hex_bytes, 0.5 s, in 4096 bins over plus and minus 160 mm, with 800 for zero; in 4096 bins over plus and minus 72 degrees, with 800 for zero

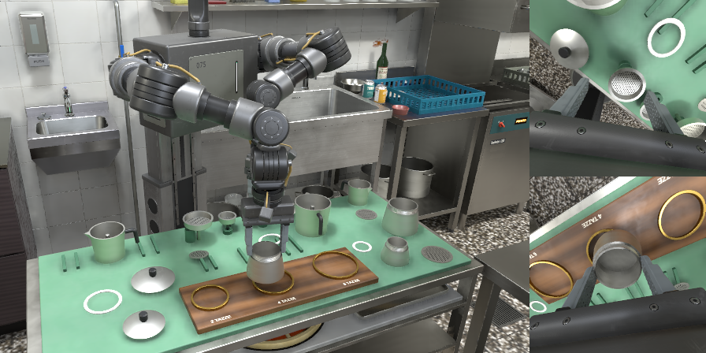R 18 594 913, 0 100 0, -98 0 -19, 66. L 8 613 1232, 0 100 0, -57 1 -82, 83. Base. Camera 727, 1 41 91, 100 -3 0

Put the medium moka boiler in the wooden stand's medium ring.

7D675D8218007F382C8007D588784680B7FB83A3ED800800800
